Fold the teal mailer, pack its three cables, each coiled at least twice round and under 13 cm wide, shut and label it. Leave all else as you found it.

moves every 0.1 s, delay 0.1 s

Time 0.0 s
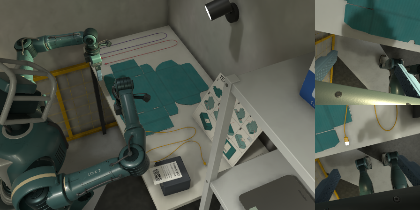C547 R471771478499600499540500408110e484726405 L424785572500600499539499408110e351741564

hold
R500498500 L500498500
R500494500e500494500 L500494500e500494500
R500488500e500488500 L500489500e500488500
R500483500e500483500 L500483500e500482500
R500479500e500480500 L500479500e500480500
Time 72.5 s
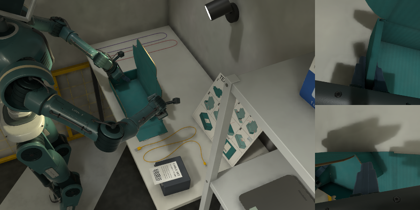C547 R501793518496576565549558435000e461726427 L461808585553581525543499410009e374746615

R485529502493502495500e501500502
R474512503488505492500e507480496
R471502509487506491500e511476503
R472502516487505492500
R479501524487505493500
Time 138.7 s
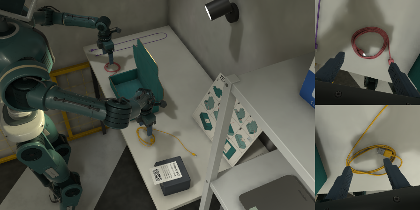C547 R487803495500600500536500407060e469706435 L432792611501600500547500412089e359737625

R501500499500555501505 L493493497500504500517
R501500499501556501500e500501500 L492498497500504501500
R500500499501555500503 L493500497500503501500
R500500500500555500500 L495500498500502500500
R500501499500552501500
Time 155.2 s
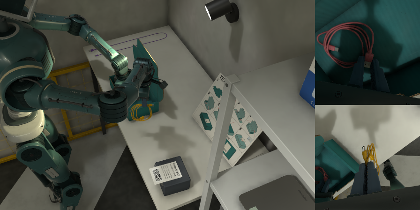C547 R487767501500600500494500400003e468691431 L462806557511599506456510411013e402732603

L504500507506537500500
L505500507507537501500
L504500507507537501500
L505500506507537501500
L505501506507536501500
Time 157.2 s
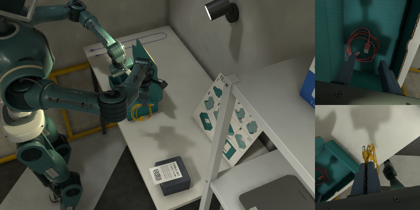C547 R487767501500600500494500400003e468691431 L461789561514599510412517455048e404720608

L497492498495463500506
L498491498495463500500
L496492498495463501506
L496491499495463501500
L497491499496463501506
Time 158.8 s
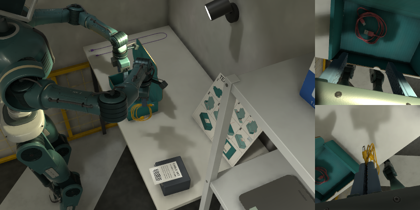C547 R487767501500600500494500400003e468691431 L458779559500600499542499409074e402724609

R490492529499459500500 L478503541500500500485
R490493539499464498500 L473504551e462494535
R493496542501480496500 L474504550500500500490
R496499542503492494500e505498536 L475503547
R497502543503497494500e503497535 L475503545500503501500
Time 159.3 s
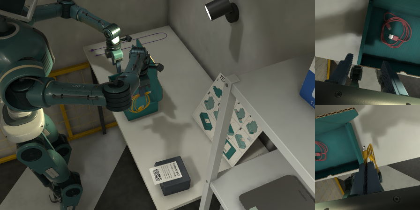C547 R483764518503600501541500409003e471691447 L446781581500600500542499409050e382722625

R497507538503499495500 L478502540500520501500
R498513530502500496500 L481502534500539501500
R500522516 L484501529501549500500
R501530505501500499500 L485500528501551500497
R500534500 L484500528501552501500
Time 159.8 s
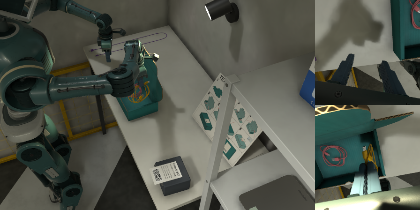C547 R482772533510599504542500409003e472696459 L435782600500600500485500401050e366717632

R500533501 L484500527500552501500
R499532504e499515510 L485501527500553501500e480490506
R497531507 L485504528501553500500e481489505
R495530511 L484510528501552500500
R493529514 L484516528500552501500
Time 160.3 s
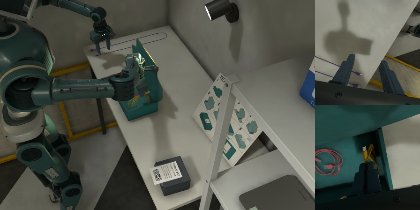C547 R481790536510599505542500409003e471705465 L426783615500600500410500457047e355712635

R492525517 L484520527500552501500
R492523518 L484521527501553501500
R492521519 L484522528501553500500
R491519520 L484522528500553500500
R491518521 L484522527500553501500
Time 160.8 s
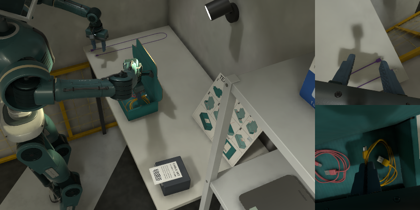C547 R477803545511599505542500409003e467714477 L418794630500600500414500551047e348713635

R491517519500500500519 L486520526501549501500
R495511512 L491513516500531500500
hold
R500499500
hold
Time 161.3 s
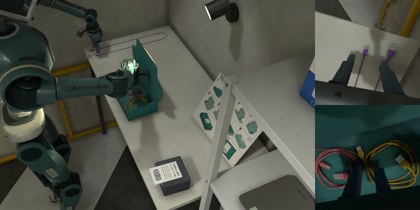C547 R474809552511599505542500409022e464719482 L413801639500600500455500589047e346714635

R500499500
R500495500500500500507
R500482498e506485496
R499470496500500501522e509477492 Le502498500
R495466490499500502500
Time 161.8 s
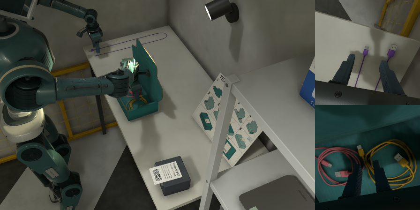C547 R474803551511599505542500409022e466713480 L413801638500600500455500589047e346713635

R492468484498500504537
R491471480498500505500
R491471479498500505540
R490470478497500505539
R491472480497500505500
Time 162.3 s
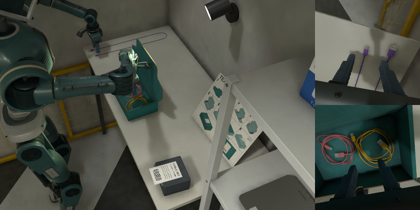C547 R470786542503600502542500409049e470703469 L413801638500600500455500589047e346713635

R495483488
hold
hold
hold
R506514511502500496490e498503511 L500506499500502500489
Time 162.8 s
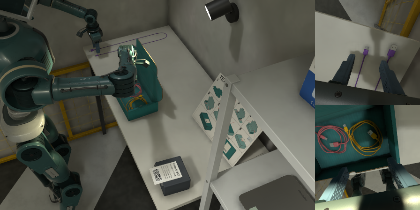C547 R468780537500600500542500409074e471701466 L413801638500600500455500589047e346713635

R512527522504500491480 L500512498500503500477
R514533526505500489500 L500515499500503500500
R515532526505500488480 L500513499500503500500
R515531526505500488500 L500511499
R513529524505500489500 L500510499500501500500
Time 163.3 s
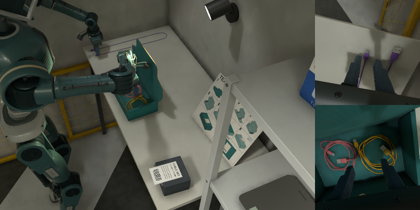C547 R474794549517598507542499409044e467709478 L413807638500600500459500591024e348716634

R508518515504500493500 L500510500
L500509500
R501500501 L499505500
R501500500
hold
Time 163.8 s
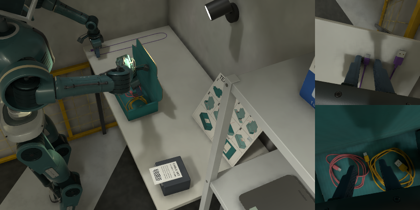C547 R477801554525596511542500409044e466713481 L413810638500600500459500591024e349717634

hold
R502503501500499499491 L500502499501500500476
R503507502499497498481 L500501499
R504509503499496498500 L499500501500497500500
R504508504500496498488 L499499502500491500500
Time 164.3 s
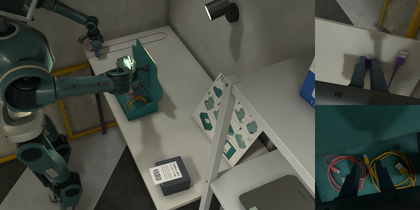C547 R478803555526596512545498411025e465714482 L413810637500600500458500591010e349717634

R503508504500496498500 L503499499500472500500
R503509503500497498500e497502506 L507499496500453500500e507501500
R503510502500498498500 L508500495500444500500
R504510502500500498491 L509500495500443499500
R501507500500500499500 L508500494500442499500
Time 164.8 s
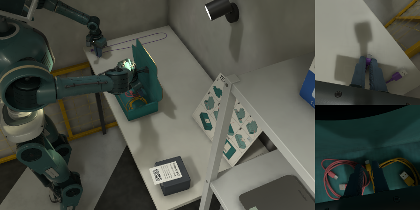C547 R480808556529595513549497413009e463717485 L416810636500600500405500532009e351718634

R500502500501500500490 L508500494500442500500
L508500494500443500500
L508500495500443499500e506502499
L508500495500442499500e506501499
L509500495500442499500e506504498
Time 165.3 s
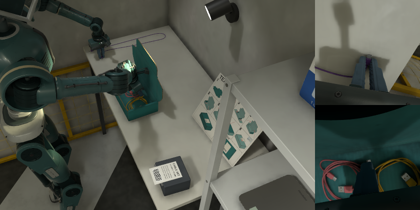C547 R480809556529595513549497413000e463717485 L420810633500600500427500431009e354721633

L508500495500442500500e507504498
L508500495499442500500
R500494499501504500500 L508500494500442499500
R500489497503508499500 L507500495500443499500
R500491498503507499500 L505500496500443499500
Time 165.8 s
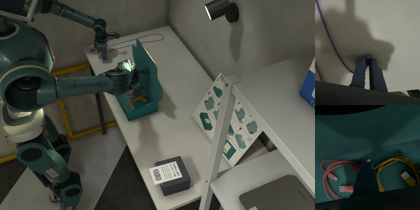C547 R480806556531594514544499410000e464716483 L425810630500600500526500404009e357724632

L503500498500442499500
L502500500500442499500e500502499
L500500500500442500500
L500500500500443499500
L500500500500443499500
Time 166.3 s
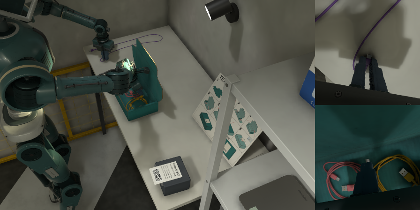C547 R480806556531594514541500409000e464716483 L426810630500600500597500477009e357726631

L500500500499442499500e499502500
L500500500499442499500
L500500500500442500500
L499500500500447500510
L499500500500470500509
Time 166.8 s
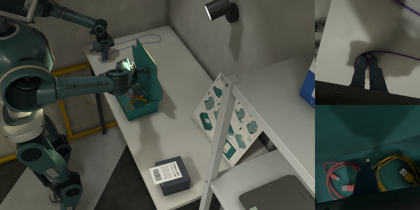C547 R480806556531594514542500409000e464716483 L426810630500600500568500574014e356728630

L500499500500493500500
L501497500500505500500
L501494500500508500500
L500488500500510500500
L500483500500515500504
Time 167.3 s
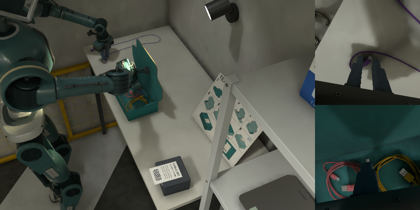C547 R480806556531594514542500409000e464716483 L426807630500600500570500572018e355727631

L500484500500532500500e498489504
L499488499500548500509e499489504
L499493499500555500500e499492503
L499498500500557501505e500496501
L499500499500557501500
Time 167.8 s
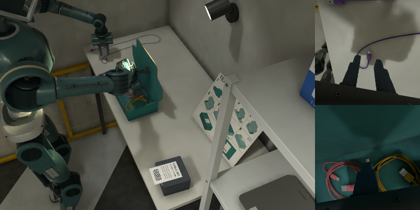C547 R480806556531594514542500409000e464716483 L425802629500600500600500496032e355722632

L500500499500557501504
L500500499500557500500
L499500499500557500505
L499500499500557501500e501494502
L499500500500557501504
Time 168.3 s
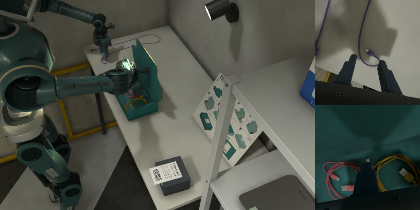C547 R480806556531594514542500409000e464716483 L425802629500600499544499410041e355721633

L499500500500557500500
L499500500500557500505
L499500500501557500500
L499500499501557501504
L499500499500557501500e502495501
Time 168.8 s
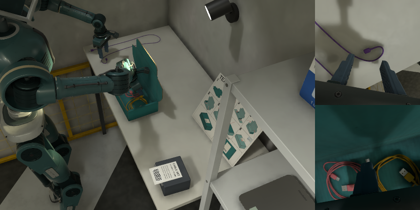C547 R480806556531594514542500409000e464716483 L424802629500600500443500418054e355720633

L500500499500557501505
L499500500500557500500
L499500500500557500504
L499500500500557501500
L500500499501557501505
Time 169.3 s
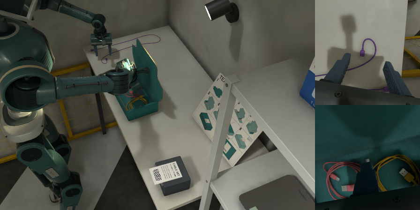C547 R480806556531594514542500409000e464716483 L424802628500600500401500511063e355718633

L500500499500557500500e502495501
L499500499500553500500
L499500500500533500500
L499500500500512500500
hold
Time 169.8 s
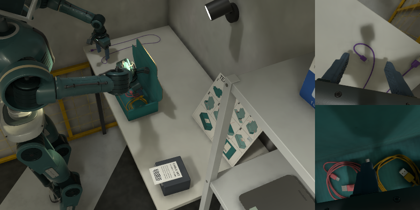C547 R480806556531594514542500409000e464716483 L424802628500600500433500574068e356717634

hold
R503503501501500497500 L505502499500484500491
R506505501502500495500 L508505499500468500483
R505506501 L510506499500463500500
R503506501 L510505500500463500487
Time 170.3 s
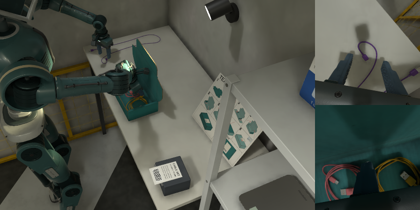C547 R482807556535592515541499409000e464717483 L426803628500600500411500545051e358719633

R500506501 L509505500500462500500
R500505500 L509506500500464499500e509505497
L506510500500478499500e508503498
L502514499500493500503
L500513500
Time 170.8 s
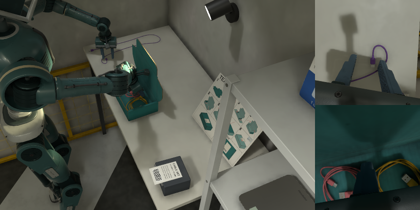C547 R482808556535592516542499409000e463718484 L430808628500600500400500498045e363722631

L500509500500499500503
L500504501500490500500
L500501501500480500500
L500500501500465500500
L500500501500452499500
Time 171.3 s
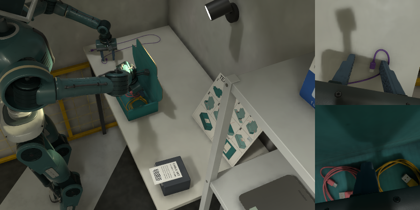C547 R482808556535592516542499409000e463718484 L430810628499600500405499468048e363724631

L500500502500446499500
L500500502500445499500e499501500
L500501502500445500500
L501500502500445500500
L500501502500445499500
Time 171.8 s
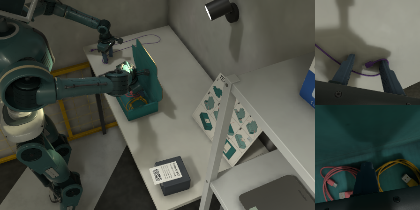C547 R482808556535592516542499409000e463718484 L430810629500600500478500403048e362725630

L500500502500444499500
L500500502499445499500e499501500
L500501502499445499500
L500501503500445500500
L500501502500445500500
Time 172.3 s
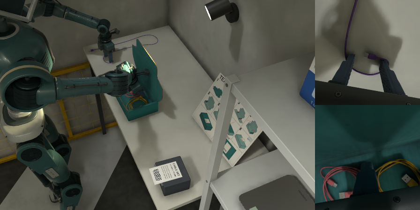C547 R482808556535592516542499409000e463718484 L429810630500600500573500431048e361727630

L501500502500445499500
L500500502500445500500e499500500
L500500502500445500500
L500500502500445499500
L499501501500444499500
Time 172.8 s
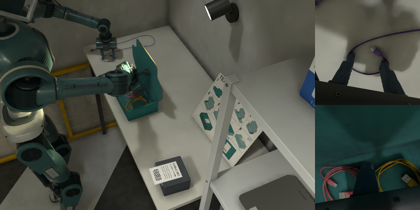C547 R482808556535592516542499409000e463718484 L430810631500600500596500527048e360729629

L500500502500445499500
L501501501500445500500
L500501501500449500490e500502499
L500500500500475499490
L501497500500504499490
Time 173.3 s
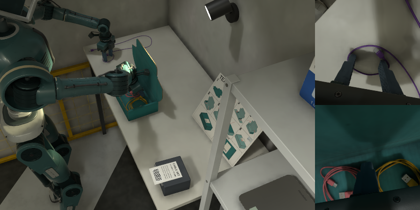C547 R482808556535592516542499409000e463718484 L429810632500600500543500590038e359730629

L501489500500519500500
L501481501500525501500
L500481500500536501503
L499486500500548500506
L499493500500554500500
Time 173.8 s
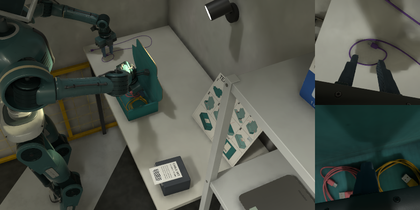C547 R482808556535592516542500409000e463718484 L429802632501600500586499551040e357726631

L500498499500555501503e501493502
L500500500500556501500
L499500500500556501503
L499500500500555501500
L500500500500555501503
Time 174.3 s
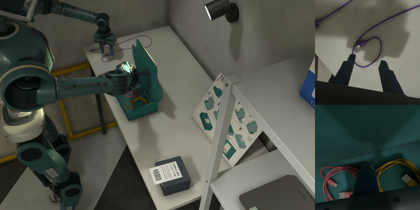C547 R482808556535592516542499409000e463718484 L429802631500600500588500452046e358724631

L500500500500556500500
L500501500500556500500e501494502
L499501500500555501500
L500500500500555501505
L499500499500556501500
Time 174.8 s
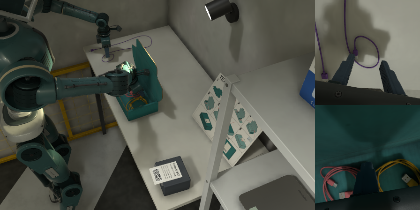C547 R482808556535592516542499409000e463718484 L428802631500600500503500400054e358722632

L499500499500556500503
L500500499500555500500
L500500500500555501503e502495501
L500500500500556501500
L500500500500556500503
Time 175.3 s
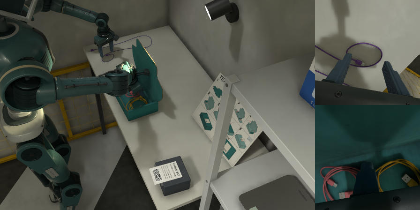C547 R482808556535592516542500409000e463718484 L428801631500600500415500447060e359720632

L499501499500555500500
L499501500501555501500
L500500500501555501500
L500500500500555500505e501494502
L500500500500556500500
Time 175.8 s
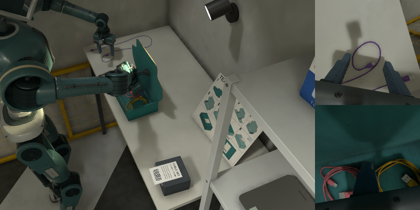C547 R482808556535592516542499409000e463718484 L428802630500600500411500546068e359719633

L499500500500552501500
L499500500500532501500
L500501500500511500500
L500501500500502500500
hold
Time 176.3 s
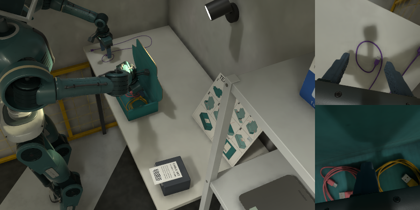C547 R482808556535592516542499409000e463718484 L427802630500600500444500583068e359718633

hold
R499503499 L501502500500506500486
R498502499 L501504501500513500471
R495502498 L501504501500516500500
R492502496 L500504500500516500466
R490502495 L500504500500516500500
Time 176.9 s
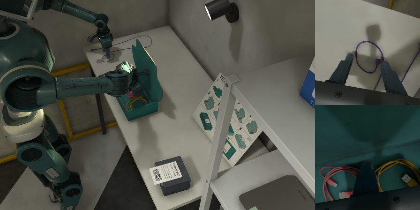C547 R481808556536592516542500409000e464718483 L428803630500600500461500592044e359719633

R490502495500500500500 L501504501500516500470
R490502495e501497499 L501504501500516500500
R491502495 L501505500500514501500
L501510500500509500500
R498500498 L500514500
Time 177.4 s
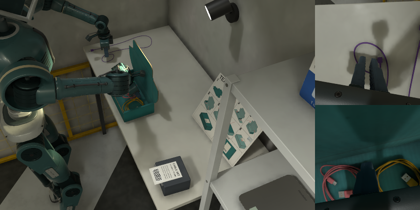C547 R476808554536592516542500409000e464717482 L428806631500600500488500599010e360720632

R498490499499500503500 L500512500
R497479498498500505510 L500508500500498500514
R496476497497500505500 L500504500500490500500
R495481495497500506523 L500501500500482500520
R494484493497500506500 L501500500500478500500
